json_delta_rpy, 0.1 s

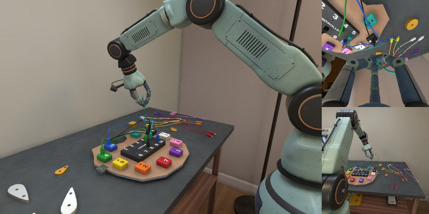R 544 -59 934, -15 -37 -92, 43 -86 28, 3, tips 0 -6 144, 11 3 145, -10 3 145. Base. Camera 34 569 1143, 53 -80 -27, -83 -56 3

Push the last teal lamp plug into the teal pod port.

{"arm": {"position": {"x": 10.4, "y": 6.8, "z": -0.8}, "rotation": {"roll": -2.4, "pitch": -2.0, "yaw": -2.6}, "grip": 0.08, "middle": {"middle_x": 0.5, "middle_y": -1.0, "middle_z": -1.0}}}
